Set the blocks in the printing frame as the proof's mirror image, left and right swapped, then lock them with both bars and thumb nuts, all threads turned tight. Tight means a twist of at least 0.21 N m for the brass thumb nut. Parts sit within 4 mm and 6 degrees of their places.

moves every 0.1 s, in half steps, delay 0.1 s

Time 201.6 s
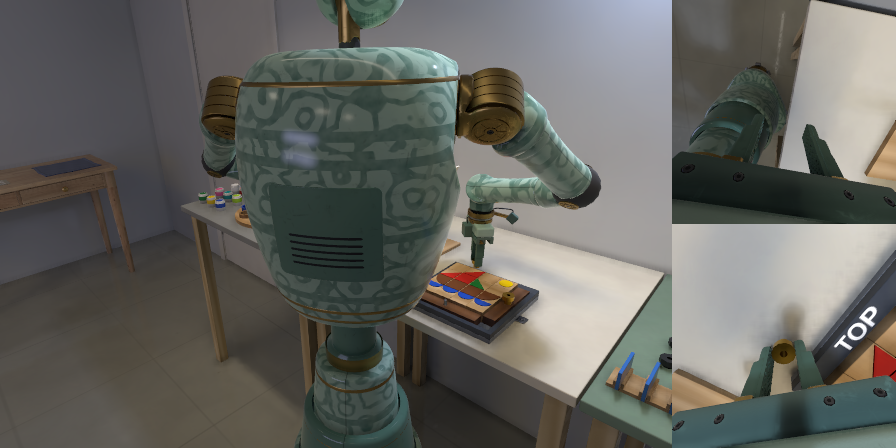C523 R596649534500600500498500400027e624574469 L492639521500600500578500563049e423569535

R493444490500492500500
R485462476500480500500
R469474451500460500500
R452478425498442501500
R444488411497430499500
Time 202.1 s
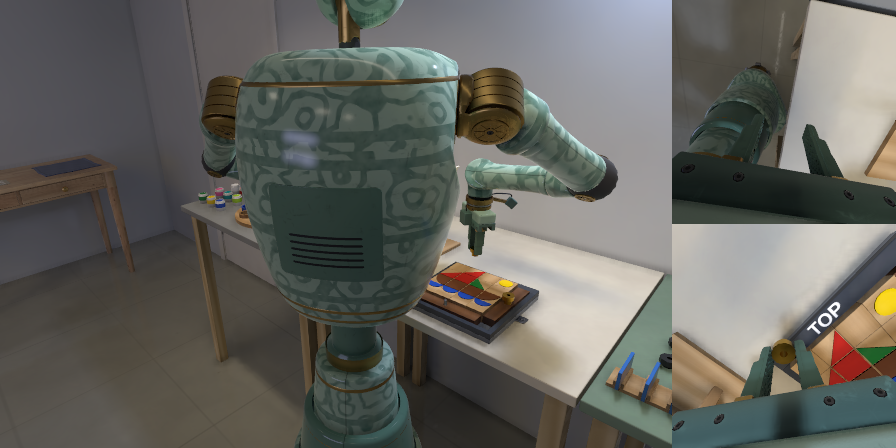C523 R591639526500600501520501402027e628570466 L492639521500600500578500563049e422569535

R441496406500426500500
R440500402498424501500
R438500403498424501500
R438500403498424501500
R440502402500424500500
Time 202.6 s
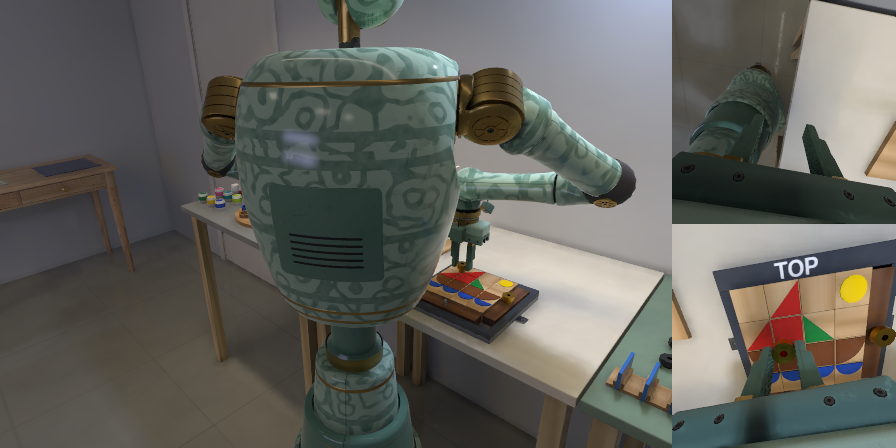C523 R573638497500600500583500444027e631570455 L492639521500600500578500563049e422569535

R441504406500426500500
R447506412500430500500
R459506435498448501500
R472508458498466501500
R486506480498484501500
